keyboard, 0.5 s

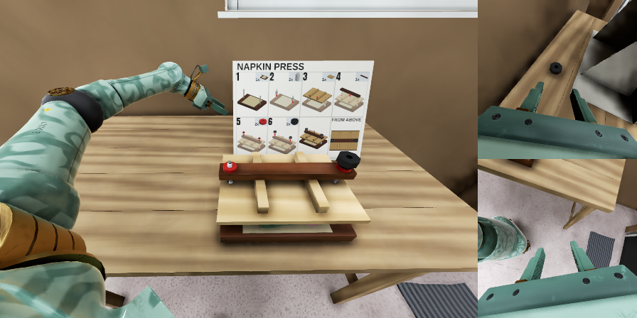R 394 210 -112, -1 91 42, 86 -20 47, 50. L -66 276 624, 76 62 21, 27 0 -96, 53. Base. Head 34 41. Camera 358, 0 66 75, 100 0 0

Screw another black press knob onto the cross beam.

L> d15 f3 w9 l1
